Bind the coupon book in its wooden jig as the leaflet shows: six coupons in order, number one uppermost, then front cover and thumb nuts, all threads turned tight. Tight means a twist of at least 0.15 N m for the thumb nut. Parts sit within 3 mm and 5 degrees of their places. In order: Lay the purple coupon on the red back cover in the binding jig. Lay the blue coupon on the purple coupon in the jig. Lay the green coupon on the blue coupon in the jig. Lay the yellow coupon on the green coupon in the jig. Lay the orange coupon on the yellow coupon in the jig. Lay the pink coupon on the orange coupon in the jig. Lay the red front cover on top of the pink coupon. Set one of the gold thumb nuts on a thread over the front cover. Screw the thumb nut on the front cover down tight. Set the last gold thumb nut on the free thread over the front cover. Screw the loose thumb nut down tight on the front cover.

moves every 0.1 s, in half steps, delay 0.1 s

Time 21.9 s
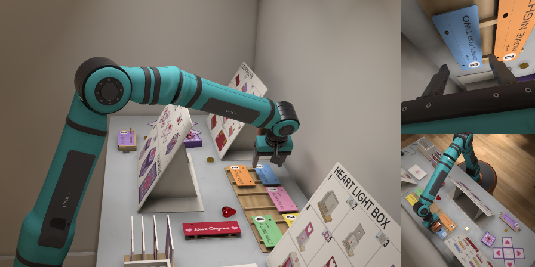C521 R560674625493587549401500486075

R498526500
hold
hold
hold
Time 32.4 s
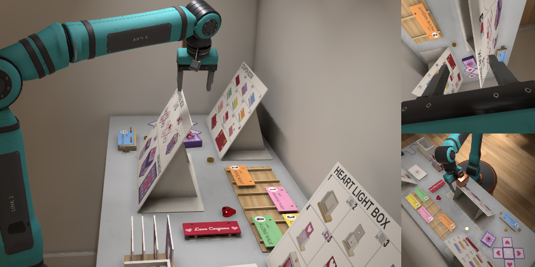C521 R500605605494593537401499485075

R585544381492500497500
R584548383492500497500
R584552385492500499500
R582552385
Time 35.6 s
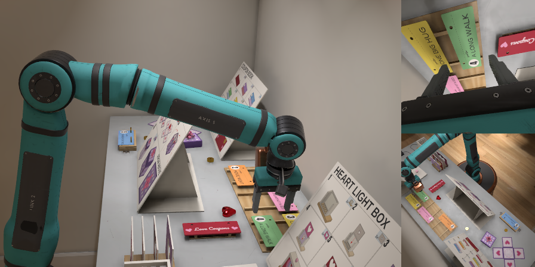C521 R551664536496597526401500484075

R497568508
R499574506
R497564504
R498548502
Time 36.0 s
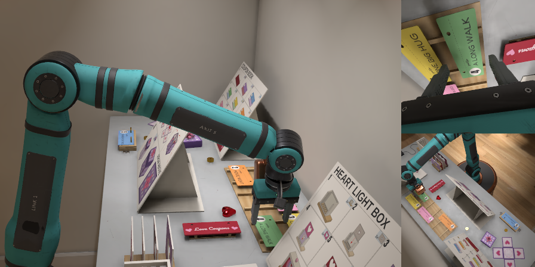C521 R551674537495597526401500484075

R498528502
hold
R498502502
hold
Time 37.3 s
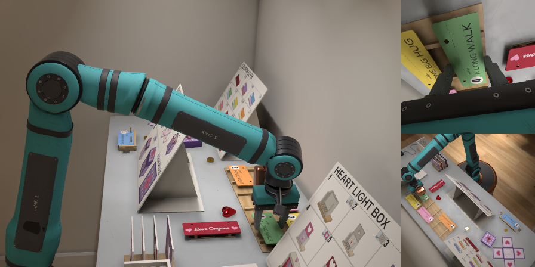C521 R551676537496597526401500484057

R485364516
R477360527
R469362540
R459368554
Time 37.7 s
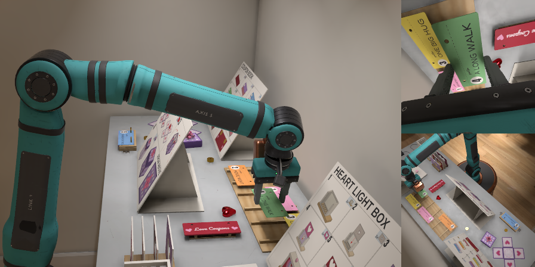C521 R549656539496597526401500484057

R449378567
R441390578
R431402588500500500500
R426416598
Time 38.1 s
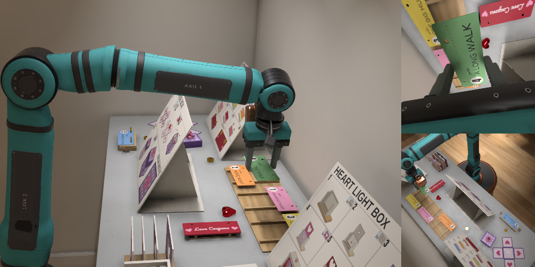C521 R542636549496597525401500484057

R421428603
R418436607
R418440610
R416444610
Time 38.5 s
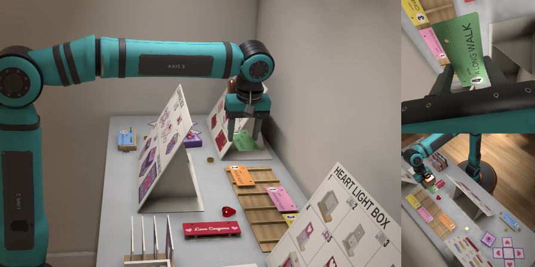C521 R530624564496597525401500484057

R415444612
R416446610
R415446612502502500500
R415450612
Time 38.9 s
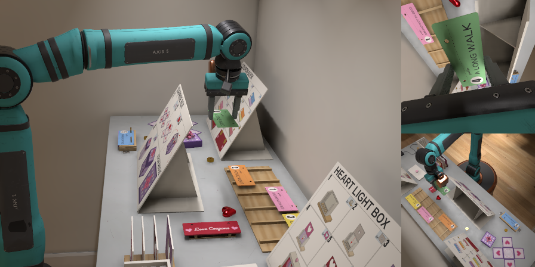C521 R517615582496597525401500484057

R413454614
R412462614
R412472616
R410482616
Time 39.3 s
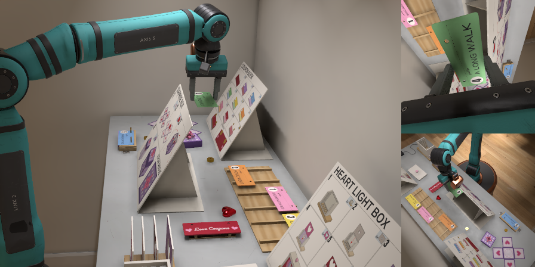C521 R504608600496597525401500485057

R410492618
R410502618
R410512618
R412522616
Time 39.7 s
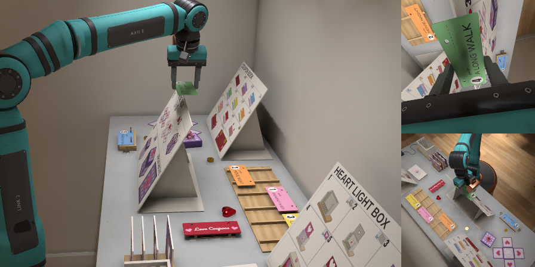C521 R490606619496597525401500486057

R412530614
R415538613
R415546613
R417550611502502500500
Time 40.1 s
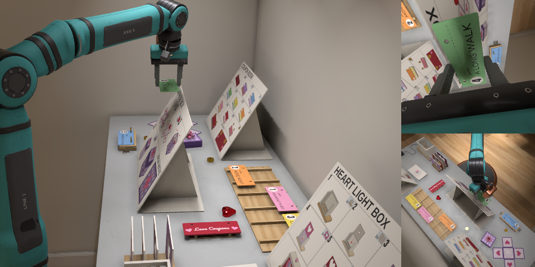C521 R476610638497597525401500485057

R417552611
R415554611
R416554611
R416556610
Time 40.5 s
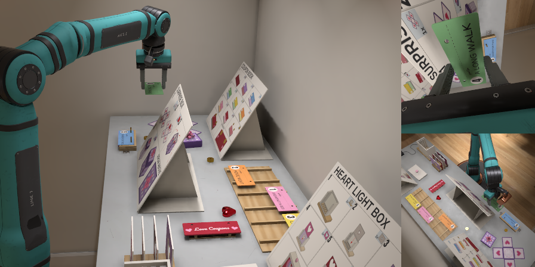C521 R463618656497597525401500486057

R418558608
R421566602
R424576598
R431590591
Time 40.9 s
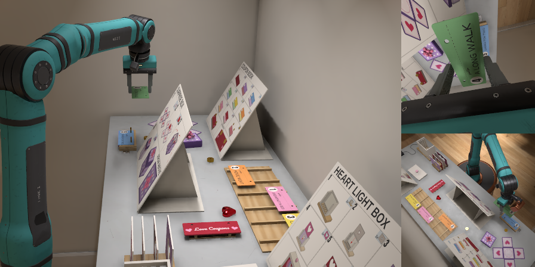C521 R450628673497597525401500486057

R438604582
R448616570
R458628555
R468630540
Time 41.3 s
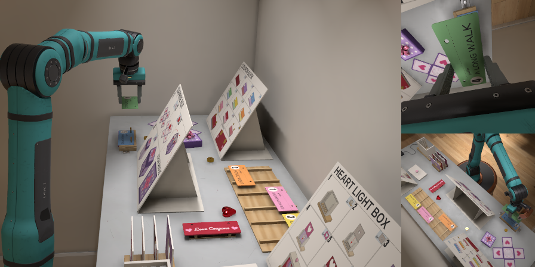C521 R439643687497597525401500486057

R478628525
R488610514
R493584505
R496554501
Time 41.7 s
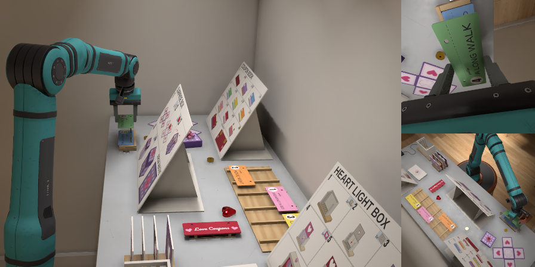C521 R435664693497597525401500486057

R498528498
hold
hold
hold
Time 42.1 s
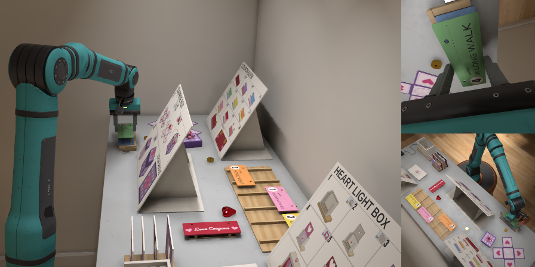C521 R435671693497597525401500486057

R498496498
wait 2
R499496496
hold
R499496494
R501496496
hold
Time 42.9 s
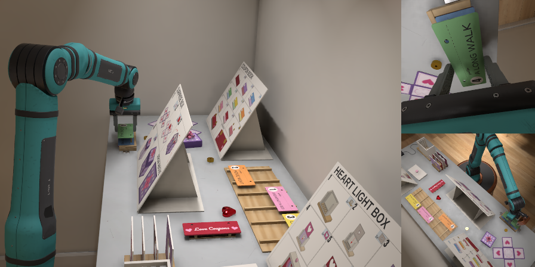C521 R435671693497597525401500486057

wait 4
R498498498
R498502498
R500506498
R500510498
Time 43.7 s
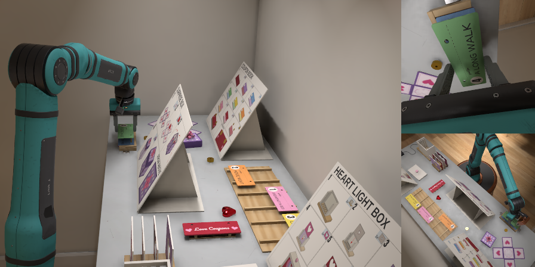C521 R435672693497597525401500486057

R500510498
R498510498
R498510498
R498510498
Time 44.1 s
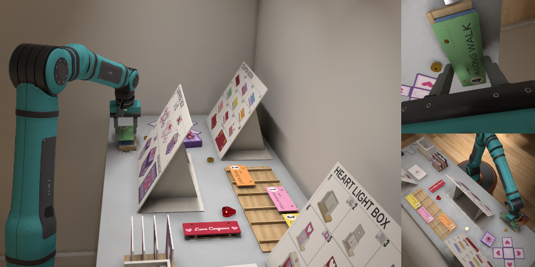C521 R435674693497597525401500486057

R498512498
R498510498
R498510498
hold
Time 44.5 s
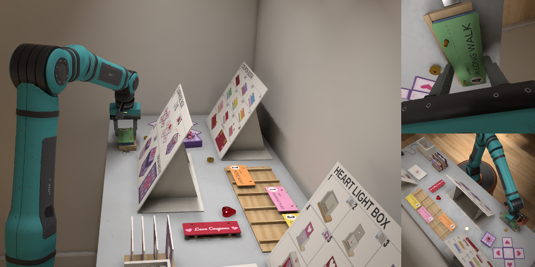C521 R435676693497597525401500486057

R500502498502500500515
hold
hold
hold
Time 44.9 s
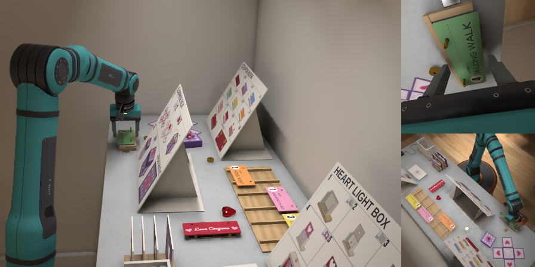C521 R435677693496596526401500486072

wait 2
R498470498
R498440498
R498400498
R500374498
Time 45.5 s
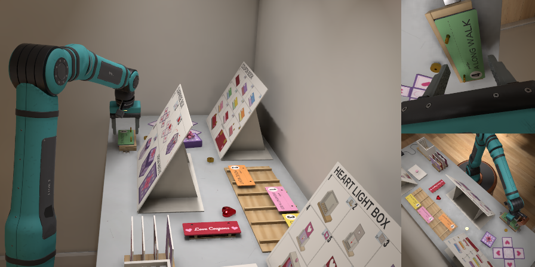C521 R435672693496596526401500486072

R503358494
R508350489
R517352476498500500500
R529356464
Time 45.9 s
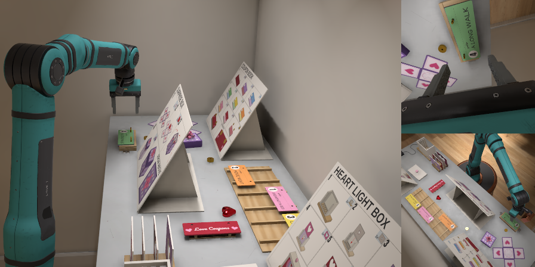C521 R436650692496596526401500486072

R544364448496500499500
R557376435
R568394421496500499500
R579410410496500499500
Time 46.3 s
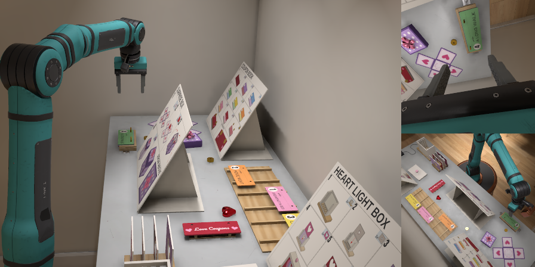C521 R443629685496597525401500486072

R587428399494500499500
R592444394494500499500
R596454390494500499500
R596460388494500499500
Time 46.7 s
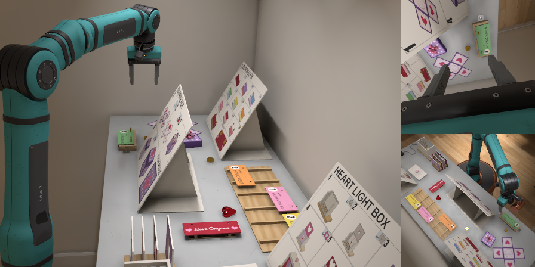C521 R457618669496597522401500486072

R599464387494500499500
R599466387494500497500
R599466385494500497500
R599468385492500497503
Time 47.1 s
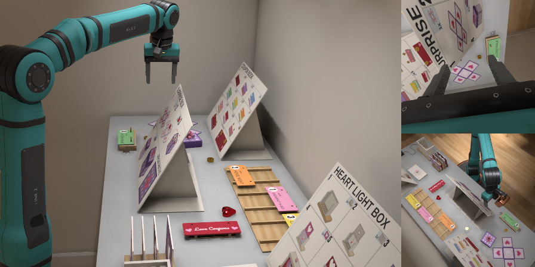C521 R473612651497598520401499486072

R599470385
R601476385492500499500
R601486385492500499500
R601494383
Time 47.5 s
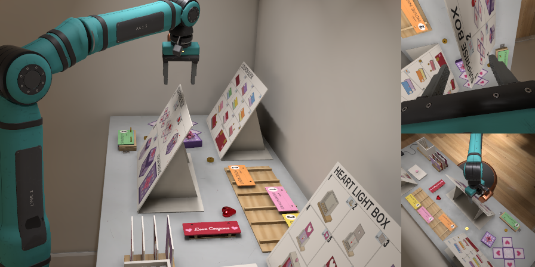C521 R488607633497599517401499486075

R602506383492502497500
R602512383
R599524385492500497500
R598534388
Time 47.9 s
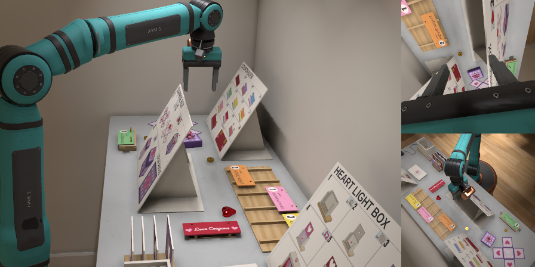C521 R505608615498599514401500487075

R596544390492500499500
R596552390
R594560392492500499500
R593564394
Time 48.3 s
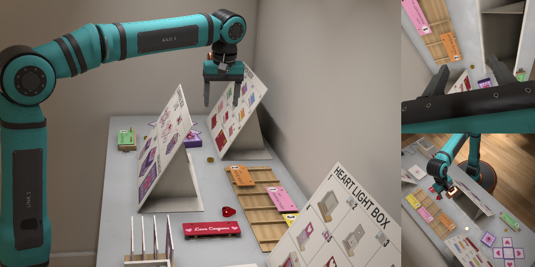C521 R520615598498599511401499486075

R591568397492500497500
R591570398
R591570398492500497500
R591570398
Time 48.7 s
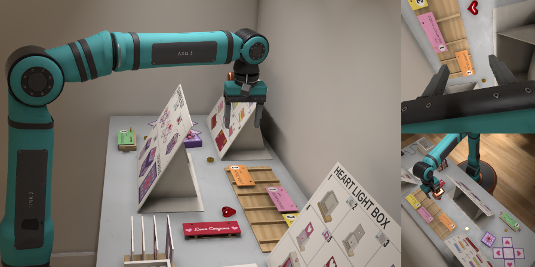C521 R535625581499600508401500486075

R591572398494500499500
R589570397494500499500
R589572397494500499500
R589574399492500497500
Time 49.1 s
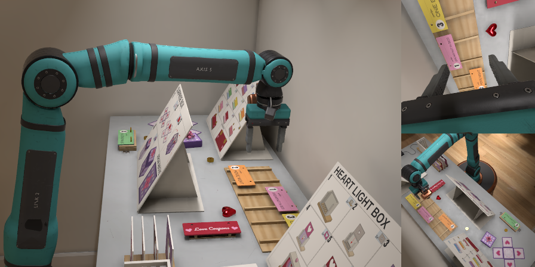C521 R549637565499600505401499486075

R589578401
R586582403494500497500
R579590410494500499500
R570592421
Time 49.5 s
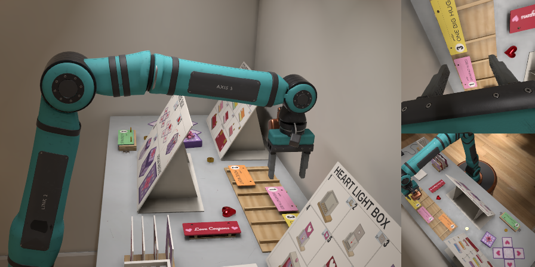C521 R564649549499600502401500486075

R550586442
R531570464
R512544484498500498500
R503522494
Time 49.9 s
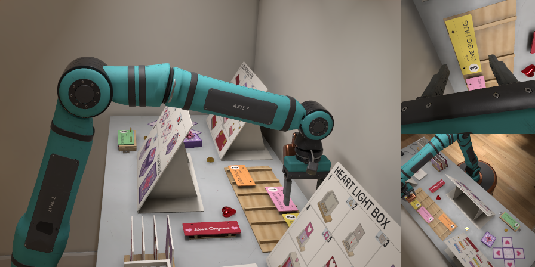C521 R572662540499600501401499486075

hold
hold
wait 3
R497498504
hold
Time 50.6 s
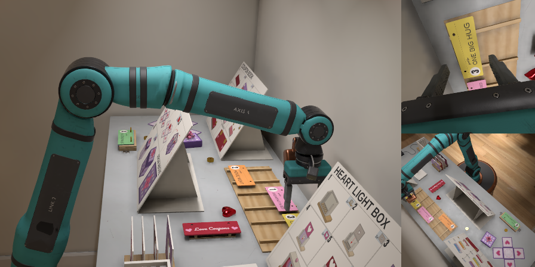C521 R572664540500600500401500486075

R497498504
hold
hold
R498520502
R500544502
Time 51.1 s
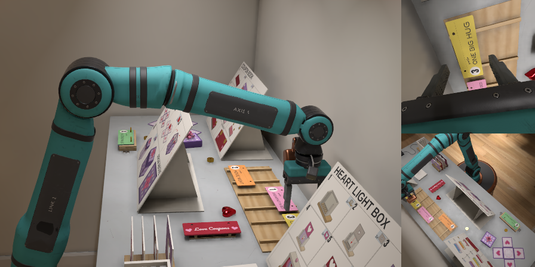C521 R572665540500600500401500486075

R499568504
R499576504
R498566502
R498550502
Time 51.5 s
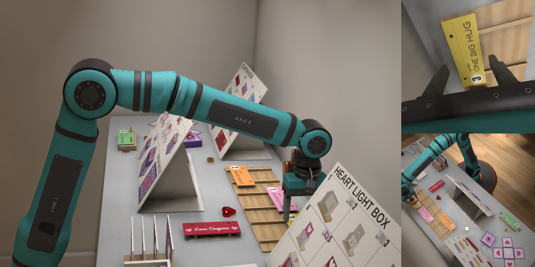C521 R572675540500600500401500486075

R498528500
hold
hold
hold
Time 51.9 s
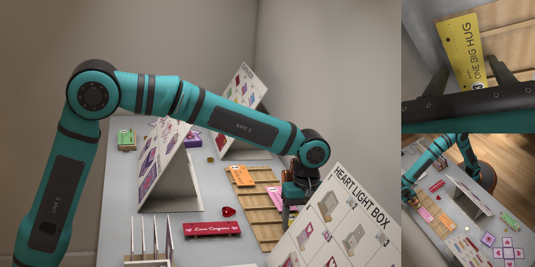C521 R572680540500600500401500486075

R498498502500498500470
hold
hold
hold
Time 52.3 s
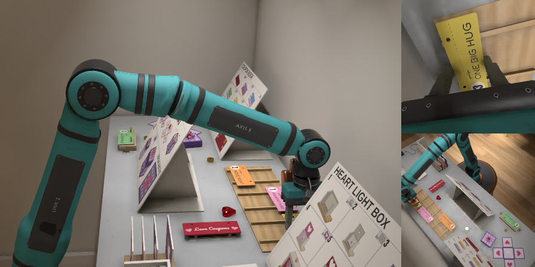C521 R572680540500600500401500486057

R498494500
R498478500
R498456502
R490422511
R481396521
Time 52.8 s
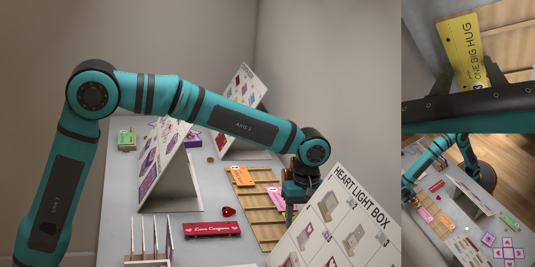C521 R572678540500600500401500486057

R464380539
R447378555
R435386569
R426394580
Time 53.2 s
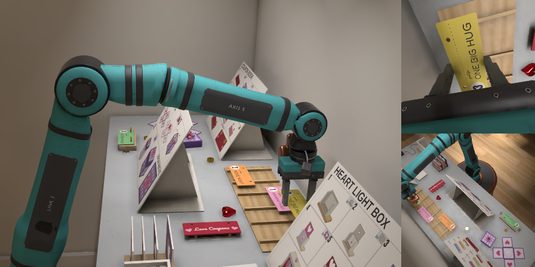C521 R568661545500600500401500486057

R418404589
R414412592
R411422596500502500500
R409426598
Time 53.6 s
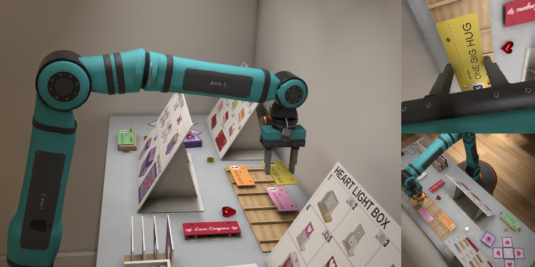C521 R556645559500600500401500486057

R409428600
R407428598
R408428598
R408428598
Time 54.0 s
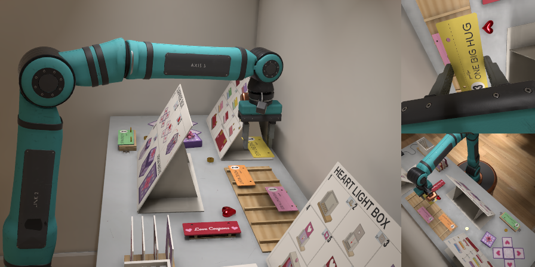C521 R542634575500600499401500486057

R408428598
R408428598
R407432600
R407434602
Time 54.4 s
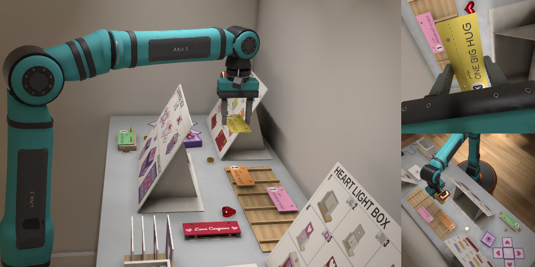C521 R527622590500600499401500486057

R405442604
R403450606
R400460607
R398470609
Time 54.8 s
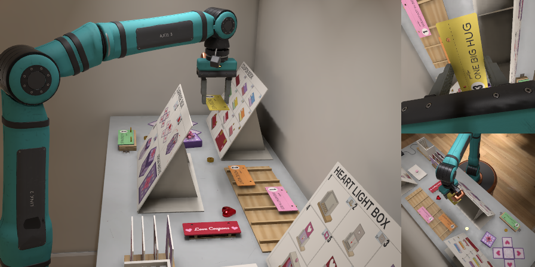C521 R512613607500600499401500486057

R398480609
R398488611
R398498611
R398508611
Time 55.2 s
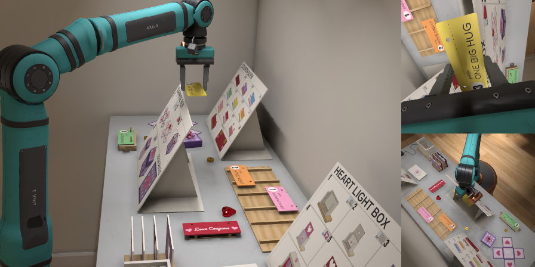C521 R496609625500600499401500486057

R398516611
R398522609
R398526609
R398530609
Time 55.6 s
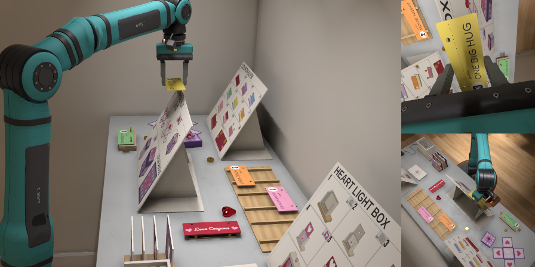C521 R480611642500600499401500486057

R400530609
R400530609
R400532609
R400538607
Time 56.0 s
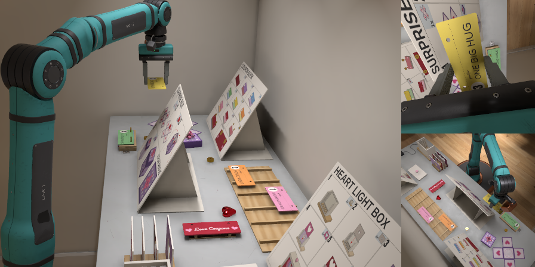C521 R464616660500600499401500486057

R403548604
R407560600
R415578591
R424596582
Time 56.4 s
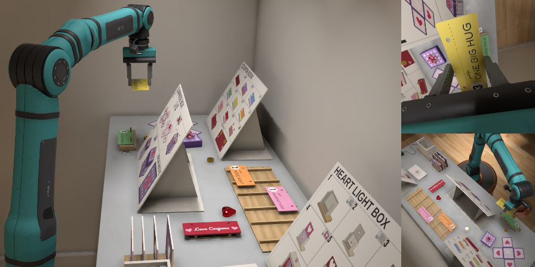C521 R449623677500600499401500486057

R438614568
R450628556
R465638538
R475642523
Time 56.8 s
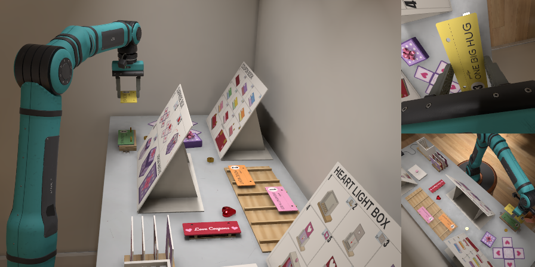C521 R438640689500600499401500486057

R486638510
R494624503
R496600499
R498572498
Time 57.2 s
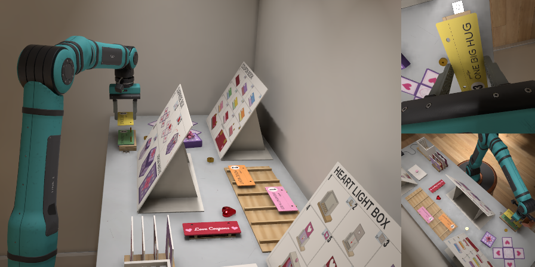C521 R435662693500600499401500486057

R498540498
hold
hold
hold
